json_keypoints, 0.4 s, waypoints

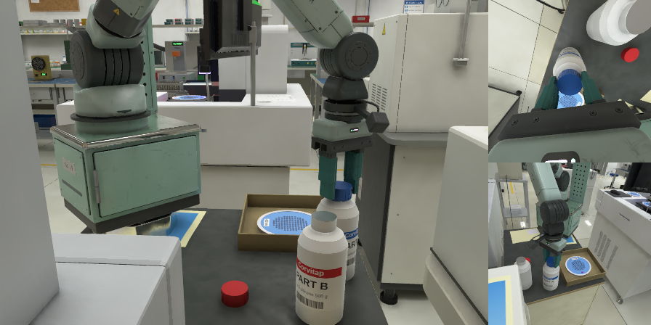R 429 187 167, 0 0 -100, -17 -98 0, 44. Camera 829 -372 410, -73 62 -28, 65 76 -1
{"arm": {"points": [429.3, 186.7, 287.5, 434.9, 218.2, 167.5, 423.7, 155.0, 167.5]}}

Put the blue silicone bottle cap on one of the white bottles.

{"arm": {"points": [427.8, 186.5, 283.5, 441.8, 209.8, 163.5, 413.8, 163.3, 163.5]}}
